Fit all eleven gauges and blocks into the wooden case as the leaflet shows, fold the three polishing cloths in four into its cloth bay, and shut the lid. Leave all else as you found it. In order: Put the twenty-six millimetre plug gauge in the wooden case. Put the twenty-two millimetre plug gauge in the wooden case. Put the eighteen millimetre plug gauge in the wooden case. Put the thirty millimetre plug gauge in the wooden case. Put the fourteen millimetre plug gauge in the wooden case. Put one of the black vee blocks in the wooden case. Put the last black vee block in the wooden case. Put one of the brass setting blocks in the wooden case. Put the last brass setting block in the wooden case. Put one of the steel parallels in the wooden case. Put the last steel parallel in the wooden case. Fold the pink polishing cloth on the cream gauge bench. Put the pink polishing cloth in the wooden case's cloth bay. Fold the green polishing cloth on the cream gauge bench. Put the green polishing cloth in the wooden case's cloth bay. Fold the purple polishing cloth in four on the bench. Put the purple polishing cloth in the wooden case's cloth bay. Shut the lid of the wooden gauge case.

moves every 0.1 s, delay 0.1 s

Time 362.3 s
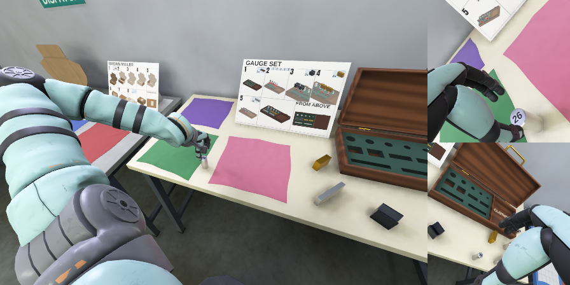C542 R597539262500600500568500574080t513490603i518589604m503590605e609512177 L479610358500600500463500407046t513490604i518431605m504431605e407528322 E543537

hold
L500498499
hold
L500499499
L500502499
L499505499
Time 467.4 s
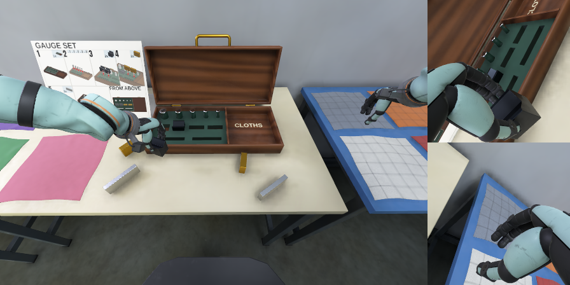C550 R611583345500600500533499594032t513517605i518562605m504562605e628527253 L455599334500600500463500407030t513484605i518441606m504440606e392512280 E500543

L492499539501487500500
L492499540501488500500e515509517
L492498540501488500500e515511517
L492499539500487500500
L493501538501487500500
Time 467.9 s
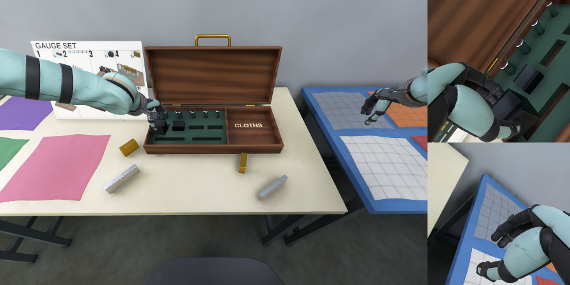C550 R611583345500600501533499594032t513517605i518562605m504562605e628527253 L451600357501600499486500401030t513484605i518441606m504440606e400515289 E500543

L494503535501488501500m500509497
L495510523501493501500
L497516510501497500500
L498517502
L498513499
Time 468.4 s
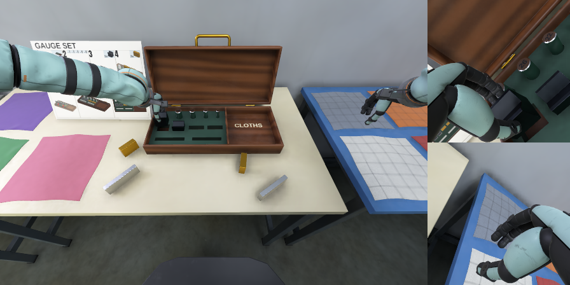C550 R611583345500600500533499594032t513517605i518562605m504562605e627527252 L448606370500600500500500400030t513484605i518441606m504440606e408521296 E500543

L499508498
L500504498
hold
hold
hold
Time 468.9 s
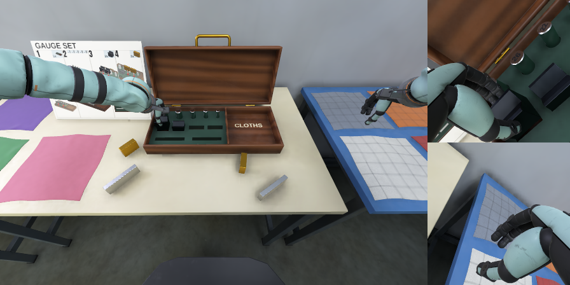C550 R611583345500600500533499594032t513517605i518562605m504562605e628527252 L448610370500600500500500400030t513484605i518441606m504440606e408525298 E500543

hold
hold
L499496497
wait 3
L500498499500499503500
L500499499500499506500
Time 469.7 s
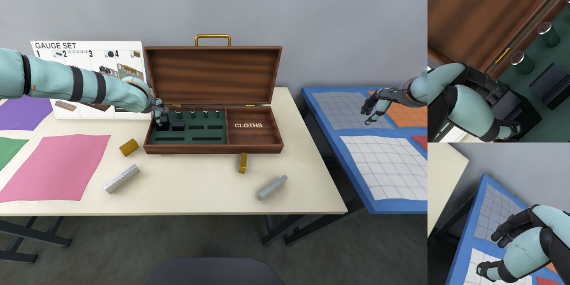C550 R611583345500600500533499594032t513517605i518562605m504562605e628527253 L448610370500600500500500400030t513484605i518441606m504440606e408525298 E500543

L500499499e510498504
hold
hold
hold
L499498498
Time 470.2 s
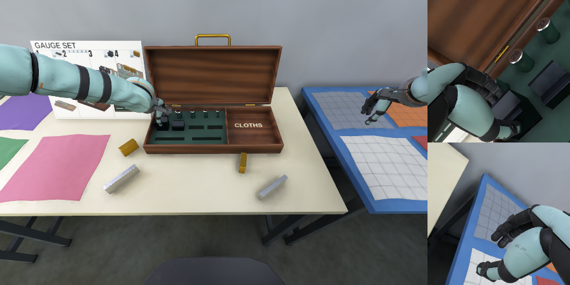C550 R611583345500600500533499594032t513517605i518562605m504562605e627527252 L448610370495600500501500400030t513484605i518441606m504440606e411524299 E500543

L499498498
hold
L499498499t503477494i500514496m500510496
L499499499
L499499498
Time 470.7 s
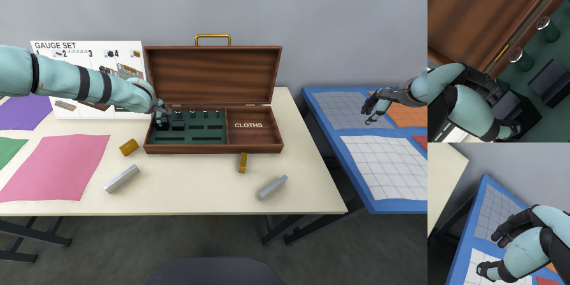C550 R611583345500600500533499594032t513517605i518562605m504562605e627527252 L448611370495600500501500400030t514484605i518441606m504441606e411524299 E500543

L499499498
L499500498
hold
hold
hold
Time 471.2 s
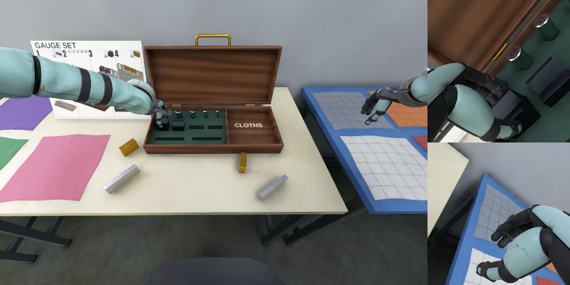C550 R611583345500600500533499594032t513517605i518562605m504562605e628527252 L448612370495600500501500400030t514484605i519441606m503441606e411525299 E500543

L500499498
L500501498t500476493m500509496
L499502498
L499503498
L500503499
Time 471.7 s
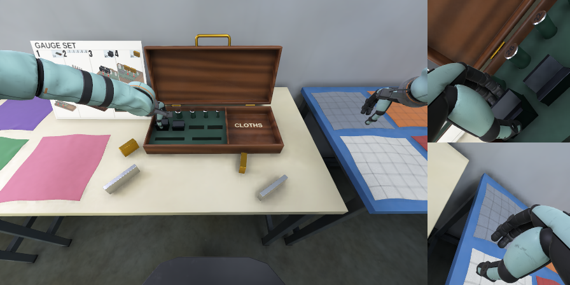C550 R611583345500600500533499594032t513517605i518562605m504562605e627527252 L448614370495600500501500400030t514484605i519441606m503441605e411526299 E500543

L500502499
L499501498
L499500498
hold
hold
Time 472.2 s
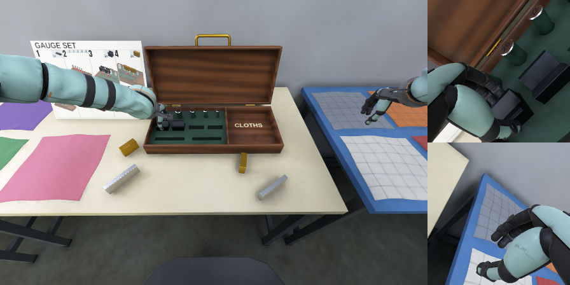C550 R611583345500600500533499594032t513517605i518562605m504562605e628527252 L448616370495600500501500400030t513484605i519441606m503441605e411527300 E500543

L500499498t501483496i499511497m500507498
Lt500494499i500504499m500502499
Lt500501500i500499500m500499500
L499498498t500501500i500499500m500499500
Lt500502500i500498500m500499500
Lt500502500i500498500m500498500
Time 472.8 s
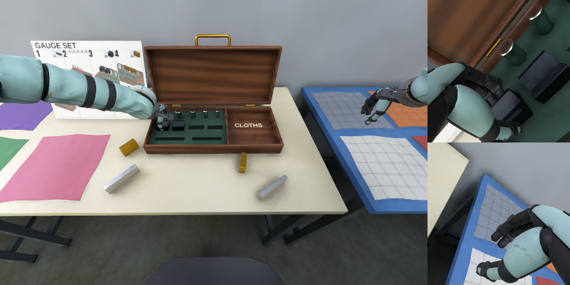C550 R611583345500600500533499594032t513517605i518562605m504562605e627527253 L448616370495600500501500400034t513486605i519439606m503439606e411528300 E500543

Lt500504500i500497500m500497500
Lt500503500m500497500
Lt500501500i500498500
L499499498t500499500
Lt500498500i499500500
hold
hold
Lt500499500
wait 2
L499492498
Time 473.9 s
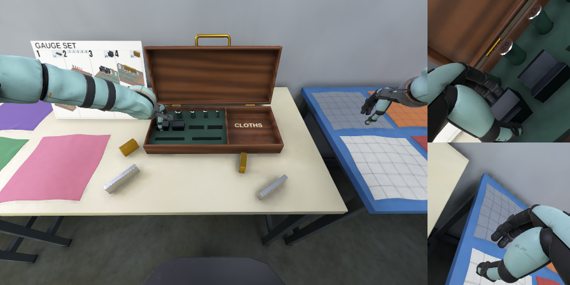C550 R611583345500600501533499594032t513517605i518562605m504562605e627527253 L448616369495600500501500400039t513487605i518436606m503435606e411528300 E500543

L499485498
L499476498
L497470497500499500500
L492475493500493500500
L487484488500488499500
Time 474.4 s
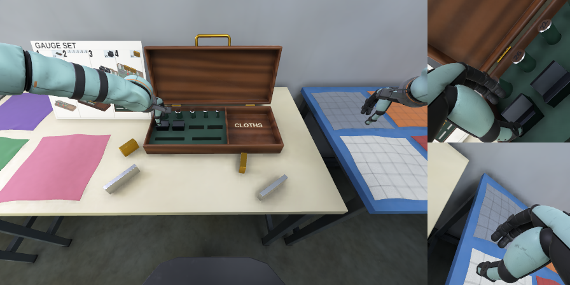C550 R611583345500600501533499594032t513517605i518562605m504562605e627527253 L448607369495600500501500400039t513487605i518436606m503435606e409522297 E500543

L483492485500485499500
L480496484500483499500e490498494
L480497484500483499500e490499494
L480497484500483499500
L481498483500483500500
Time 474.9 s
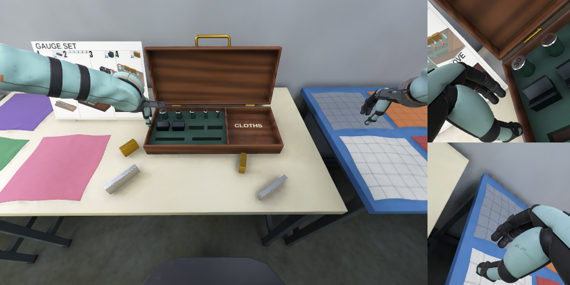C550 R611583345500600501533499594032t513517605i518562605m504562605e627527253 L439603362497600500529500404039t513487605i518436606m503435606e404518293 E500543

L481497483501483500500e492500495
L481497483500483499500e487503493
L480497484500483499500
L480497484500483499500
L481498484500483499500e494499495
